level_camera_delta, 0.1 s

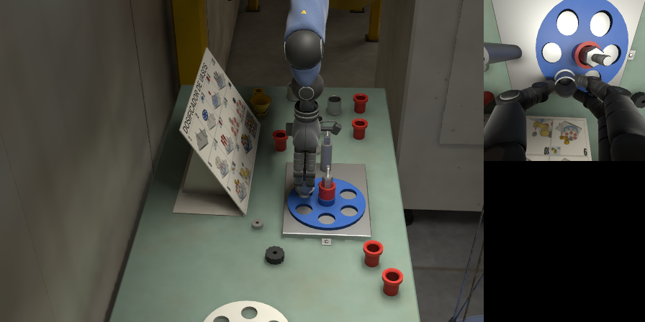R 128 1104 1411, 0 100 0, -12 0 -99, 30, tips 0 -27 175, 15 26 177, -15 26 177. Base. Camera 2009, -2 60 80, 100 3 0

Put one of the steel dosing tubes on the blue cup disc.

R499500499499500499485t500523491i500480494m500480493 B500500500
